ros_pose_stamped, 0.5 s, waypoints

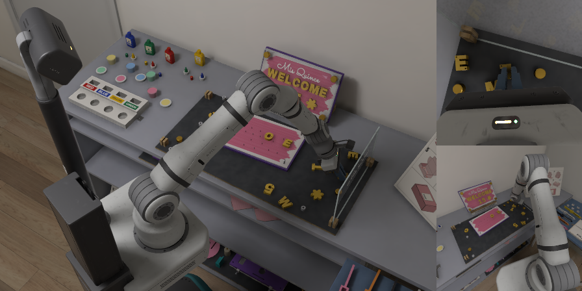R 694 -162 25, 29 -38 -88, -79 -61 0, 9. Base. Camera -318 -828 1487, 40 54 -74, 77 -63 -5
pose: {position: {x: 0.6936, y: -0.1616, z: 0.0253}, orientation: {x: 0.871, y: -0.426, z: 0.221, w: 0.109}}
gripper: {position: 0.0086}
base: {forward: 0.0000, left: 0.0000, turn_left: 0.000}

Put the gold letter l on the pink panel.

pose: {position: {x: 0.6917, y: -0.1552, z: 0.0429}, orientation: {x: 0.867, y: -0.433, z: 0.220, w: 0.111}}
gripper: {position: 0.0000}
base: {forward: 0.0002, left: 0.0000, turn_left: 0.000}
